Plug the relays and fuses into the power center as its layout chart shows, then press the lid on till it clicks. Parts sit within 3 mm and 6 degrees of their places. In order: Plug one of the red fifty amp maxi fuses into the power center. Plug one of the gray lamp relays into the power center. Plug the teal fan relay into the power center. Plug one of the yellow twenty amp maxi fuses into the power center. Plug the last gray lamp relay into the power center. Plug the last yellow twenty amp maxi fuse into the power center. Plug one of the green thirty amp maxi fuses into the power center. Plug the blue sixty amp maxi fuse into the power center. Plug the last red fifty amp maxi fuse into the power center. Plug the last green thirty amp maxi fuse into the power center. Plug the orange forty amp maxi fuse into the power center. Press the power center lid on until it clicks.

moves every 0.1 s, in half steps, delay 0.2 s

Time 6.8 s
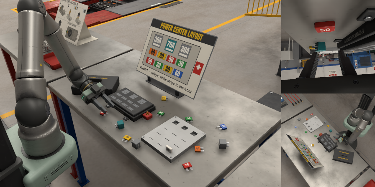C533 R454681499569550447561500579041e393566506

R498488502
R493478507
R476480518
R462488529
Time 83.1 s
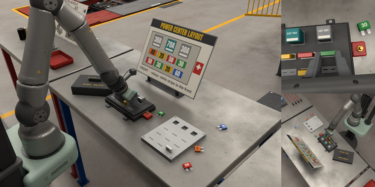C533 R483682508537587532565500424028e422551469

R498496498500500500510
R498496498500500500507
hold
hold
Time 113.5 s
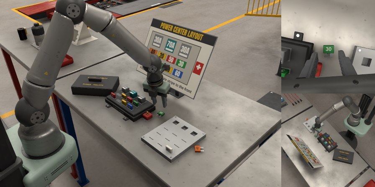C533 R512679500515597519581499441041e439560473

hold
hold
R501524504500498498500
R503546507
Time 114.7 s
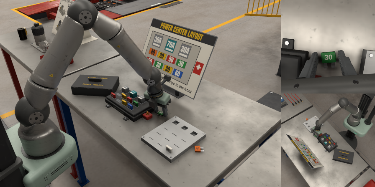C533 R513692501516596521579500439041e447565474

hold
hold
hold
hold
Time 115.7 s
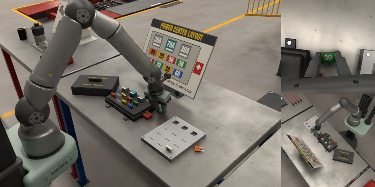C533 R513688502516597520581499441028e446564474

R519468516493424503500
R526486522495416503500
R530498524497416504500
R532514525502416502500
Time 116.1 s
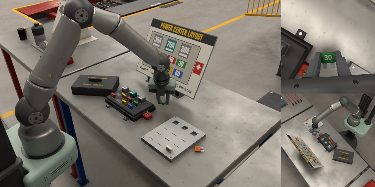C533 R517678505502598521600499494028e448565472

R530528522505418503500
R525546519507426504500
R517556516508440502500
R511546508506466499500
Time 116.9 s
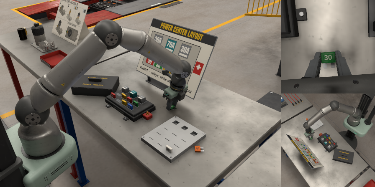C533 R525691511483597520575499566028e467582470

hold
R500500500500500500513
hold
hold
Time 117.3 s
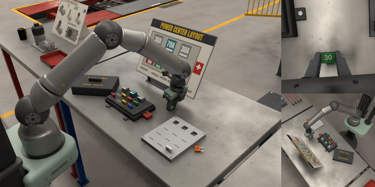C533 R525691511484597520575499566041e467582470

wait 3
R500488500
R500472498498500500500
R502454498488500489500
R502446500474500476500e440458545
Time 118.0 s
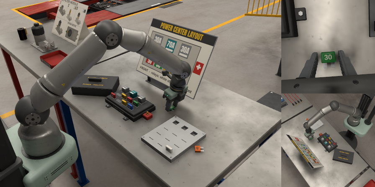C533 R525690511483597520575500566041e466580470

R495454505460500466500
R495468507449500457496
R494480511448500455500
R491488515448500455500
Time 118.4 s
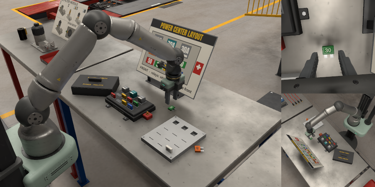C533 R525680511499600502575500566041e455574479

R491496513446500453500
R491502515445500450500
R494508511441500447500
R496510507441500449500e420612625
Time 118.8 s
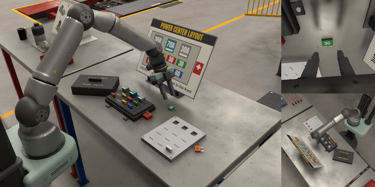C533 R523678513532588464575500566037e438575501

R499512504453500458500
R502512500467500471500
R503508496483500484500
hold
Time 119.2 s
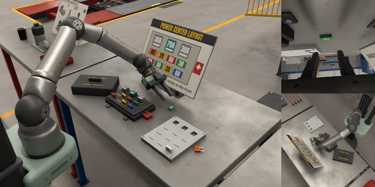C533 R522680515557551435575499566037e422595525

hold
hold
R508520489500500502500
R516538479
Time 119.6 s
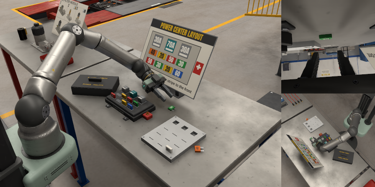C533 R522680515560542432575499566037e420601529

R518540479
R513530486
R510522490
R505516493
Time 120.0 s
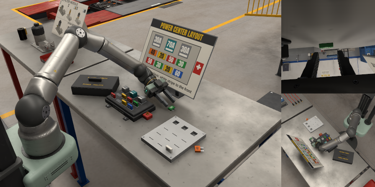C533 R525687511560542432575500566037e424606530

hold
R500502500
R500502500500500502463
hold
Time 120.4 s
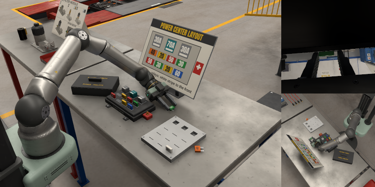C533 R526690510560542432575500566037e425608530

hold
hold
R500502498500500500500
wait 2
R500490498
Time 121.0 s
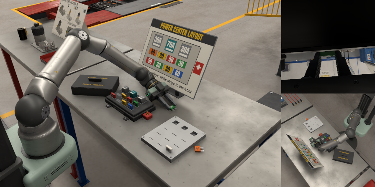C533 R527690510560542432575500566028e425608530

R498474498502500500500
R492450500511502496500
R483436505524504491500
R466438506545510487500
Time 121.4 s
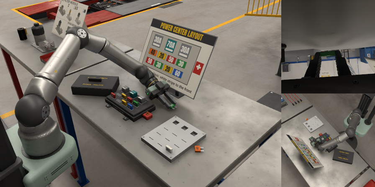C533 R526686510560543432575499566028e424605529

R450446506565518482500
R433454507573522484500
R418462510572526486500
R408468510571530492500
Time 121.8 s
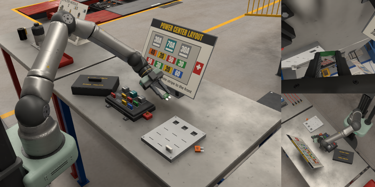C533 R515672512560563451580461547028e412580517

R400476513570532496500e435416416
R393484513569534500500e440426413
R391492515568536505500e452434405
R398500512567540509500e469442402
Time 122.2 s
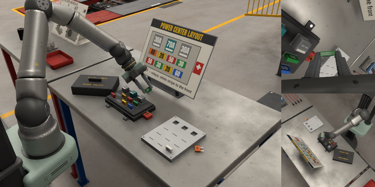C533 R496666514556579473583444506028e401565504

R406508512564540515500e486452405
R416514510563540521500
R429520508560542524500
R450524506549536522500
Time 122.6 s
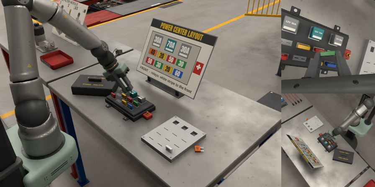C533 R474667517545589502580461455028e393552483

R466524506537528520500
R479524504526518515500
R487520502516510509500
R494518501507506505500
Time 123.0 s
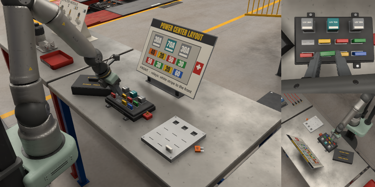C533 R463673518533591525567496426028e402547469

R498516500502502502500
R498512502
R500506500
hold
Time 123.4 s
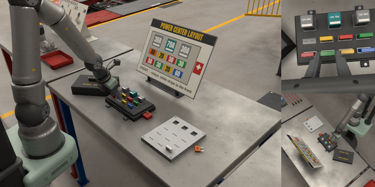C533 R462676518532591527565500424028e405548469

R500502500
hold
hold
R500504500502500500500
R498506502
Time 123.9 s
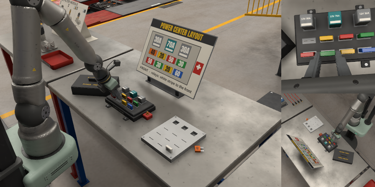C533 R462677518532591527566500424028e406548469

R498506502
R498506500
R502510498
R500514500
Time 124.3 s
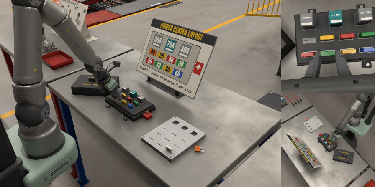C533 R462678519532591528565500424028e408548470

hold
R498506500
hold
hold
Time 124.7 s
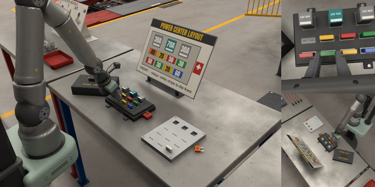C533 R462680519532590528566500424028e410549470

R498510500
R500516500
R500522500
R500524500
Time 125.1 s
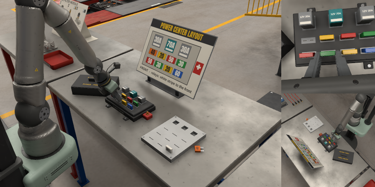C533 R462680519532590528566500424028e410549471

R500522500
hold
hold
R498506500
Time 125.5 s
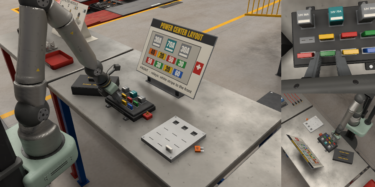C533 R462682519533590529566501424028e413550472

R498498500
R498496500
hold
hold
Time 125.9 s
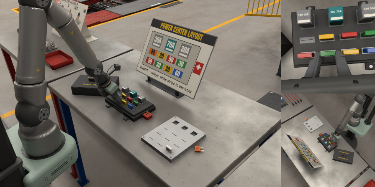C533 R462682519532590528565500424028e412550472

R498496500500500500510
R498496500500500500507
hold
hold
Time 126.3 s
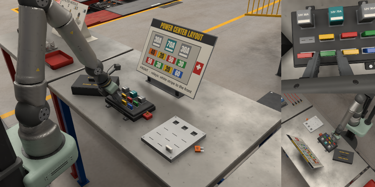C533 R462682519532591528565500424038e411549472

hold
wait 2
R498482498
R497462495
R498458491500502500500
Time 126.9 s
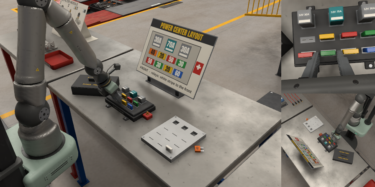C533 R462681519532591528566500424035e411549472

R507466485500506502500
R534470464499516506500
R561474441498526508503
R578484426498528510500
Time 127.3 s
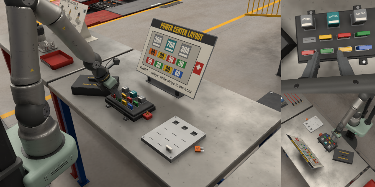C533 R463672516532591527563501422035e403546464

R583490421496524507500
R585496419497522505500
R587502421499520504500
R589504420499518504500e548514526
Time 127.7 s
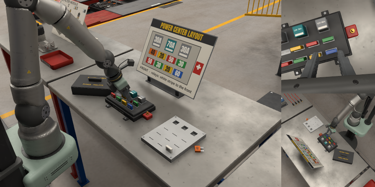C533 R478669501530593520548503412038e407546462

R587504420497516504500e552516527
R587506423497516504500
R587508421497518504500
R587510421497518504500
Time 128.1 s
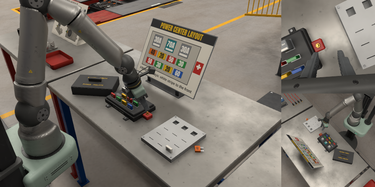C533 R497669484529594515535504406038e417549466

R587510421500518502500
R587512421498518502500
R585512421498520502500
R587516423498522502500
